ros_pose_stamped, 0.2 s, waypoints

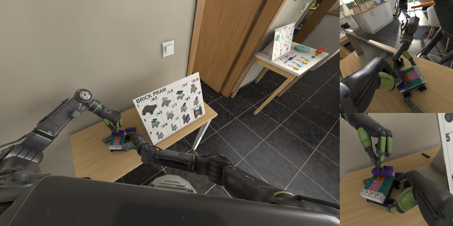R 314 280 792, -9 72 -68, 99 13 0, 51, tips 17 3 125, 17 94 126, 7 44 68, -10 41 61, -21 40 55. L 347 332 869, -33 -4 -94, -13 99 0, 0, tips 19 -42 124, 17 -50 125, 6 -44 66, -10 -42 59, -22 -41 53. Base. Camera 91 8 1424, 59 7 -80, 11 -99 0
right_pose: {position: {x: 0.3138, y: 0.2797, z: 0.7919}, orientation: {x: -0.606, y: -0.689, z: -0.264, w: 0.297}}
right_gripper: {position: 0.0510}
right_thumb: {thumb_x: 0.0170, thumb_y: 0.0031, thumb_z: 0.1246}
right_index: {index_x: 0.0166, index_y: 0.0939, index_z: 0.1258}
right_middle: {middle_x: 0.0066, middle_y: 0.0443, middle_z: 0.0677}
right_ring: {ring_x: -0.0103, ring_y: 0.0410, ring_z: 0.0607}
right_little: {little_x: -0.0212, little_y: 0.0399, little_z: 0.0550}
left_pose: {position: {x: 0.3474, y: 0.3324, z: 0.8692}, orientation: {x: 0.065, y: -0.984, z: 0.009, w: 0.168}}
left_gripper: {position: 0.0000}
left_thumb: {thumb_x: 0.0192, thumb_y: -0.0420, thumb_z: 0.1239}
left_index: {index_x: 0.0174, index_y: -0.0502, index_z: 0.1253}
left_middle: {middle_x: 0.0064, middle_y: -0.0442, middle_z: 0.0662}
left_ring: {ring_x: -0.0101, ring_y: -0.0419, ring_z: 0.0590}
left_little: {little_x: -0.0219, little_y: -0.0409, little_z: 0.0534}
base: {forward: 0.0000, left: 0.0000, turn_left: 0.000}

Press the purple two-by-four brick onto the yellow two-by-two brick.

right_pose: {position: {x: 0.3152, y: 0.2793, z: 0.7865}, orientation: {x: -0.603, y: -0.694, z: -0.261, w: 0.294}}
right_gripper: {position: 0.0361}
right_thumb: {thumb_x: 0.0128, thumb_y: 0.0094, thumb_z: 0.1247}
right_index: {index_x: 0.0157, index_y: 0.0859, index_z: 0.1267}
right_middle: {middle_x: 0.0066, middle_y: 0.0443, middle_z: 0.0671}
right_ring: {ring_x: -0.0104, ring_y: 0.0409, ring_z: 0.0607}
right_little: {little_x: -0.0211, little_y: 0.0400, little_z: 0.0543}
left_pose: {position: {x: 0.3442, y: 0.3296, z: 0.8682}, orientation: {x: 0.067, y: -0.984, z: 0.008, w: 0.165}}
left_gripper: {position: 0.0004}
left_thumb: {thumb_x: 0.0180, thumb_y: -0.0631, thumb_z: 0.1145}
left_index: {index_x: 0.0212, index_y: -0.0279, index_z: 0.1142}
left_middle: {middle_x: 0.0065, middle_y: -0.0442, middle_z: 0.0641}
left_ring: {ring_x: -0.0101, ring_y: -0.0423, ring_z: 0.0575}
left_little: {little_x: -0.0217, little_y: -0.0413, little_z: 0.0530}
base: {forward: 0.0001, left: 0.0001, turn_left: -0.001}
